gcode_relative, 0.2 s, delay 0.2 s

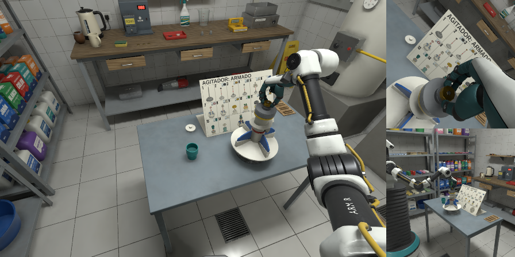R 559 -497 305, -1 -1 -100, 98 22 -1, 22, tips 13 28 124, 24 65 125, 6 65 124, -10 41 62, -21 40 56. Base. Head -18 42. Camera 88 -33 733, 68 -23 -70, -31 -95 1

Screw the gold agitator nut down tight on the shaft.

G91 G1 X0.6 Y-0.4 Z0.4 A-0.1 B0.0 C-21.9 S6.8
M100 (ring) 0.0 0.5 -1.3
M100 (little) -0.1 0.1 -1.0
